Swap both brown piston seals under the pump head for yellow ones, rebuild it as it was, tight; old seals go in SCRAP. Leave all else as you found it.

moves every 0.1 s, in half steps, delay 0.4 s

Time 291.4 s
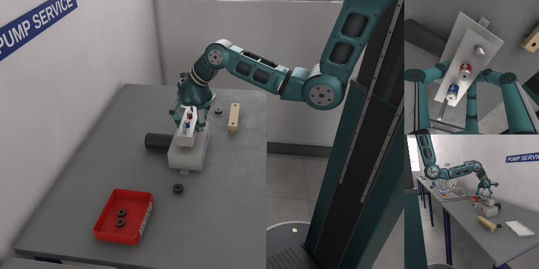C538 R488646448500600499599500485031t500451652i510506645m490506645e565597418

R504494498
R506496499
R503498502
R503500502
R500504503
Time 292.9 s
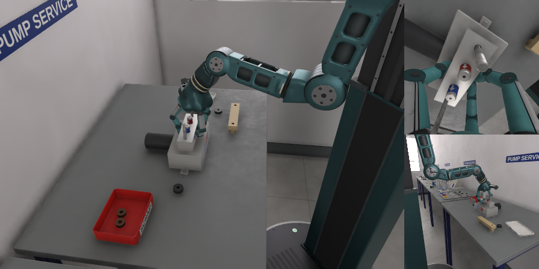C538 R488651448499600500599501485031t500451652i510506644m490506645e566597418

Rt500499500m499501500
Rt500499500i502501500m498501500
R501498498t500499500i502501500m498501500
R501486498t500496500i508505502m491505502
R501472498t500495500i520512506m480512505
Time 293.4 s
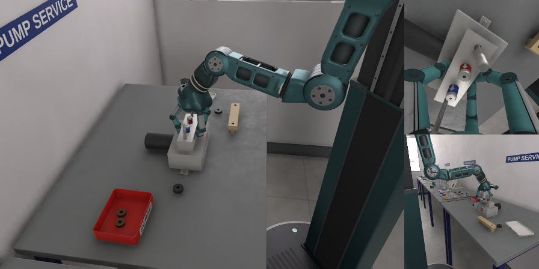C538 R488651448500600499599500485034t500449652i510506644m490506645e565597418

R502460501t500497500i523513507m476514506
R504452501t500501500
R516450505t500504500i509505502m491505502
R531452512t500505500i504503501
R549464525t500505500m498501501
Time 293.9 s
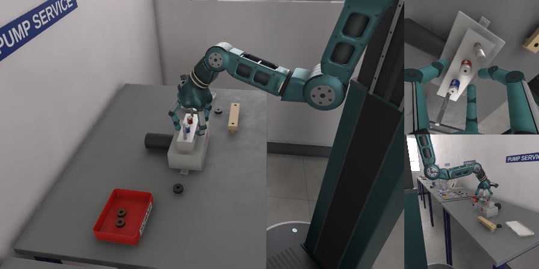C538 R488647448500600499599500485058t500444652i524514649m476514649e565597418

R561478542t500504500
R566500558t500504500i501501500
R566520568t500504500
R561538575t500504500
R555548575t500503500
